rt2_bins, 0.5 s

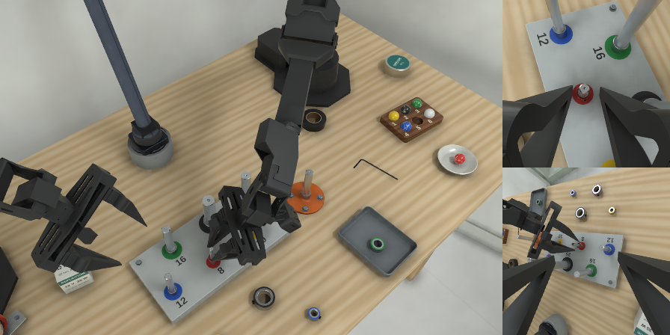R 299 -192 217, 34 49 -80, 20 -87 -44, 66. L 326 -57 56, -23 -48 -85, -92 40 2, 28. Camera 668 -260 807, -47 40 -79, 65 76 0

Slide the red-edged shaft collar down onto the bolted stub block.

0 128 128 128 128 128 128 0 140 145 192 93 139 129 147
